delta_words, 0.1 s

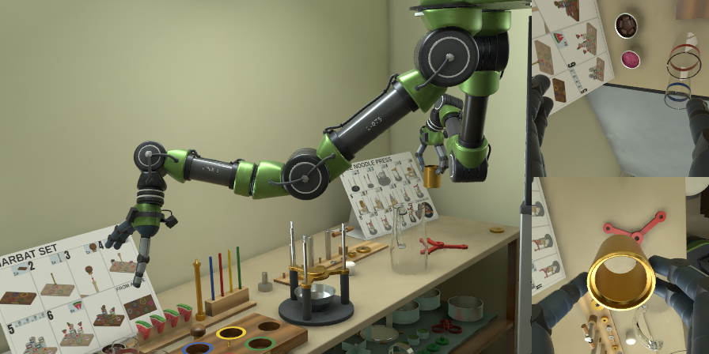R 562 469 2324, 1 100 0, 64 0 -77, 51, tips 0 -34 145, 12 34 147, -12 33 146. L -338 468 1439, -48 87 8, 49 35 -80, 126, tips 0 75 145, 12 -74 147, -12 -74 147. Base. Camera 744, -1 20 98, 100 5 0

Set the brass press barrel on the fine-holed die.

R left 67 up 22 near 56 ccw 15 tipleft 1 close 15t500529491i500475494m500476494 L right 0 tipaway 0 B500500500
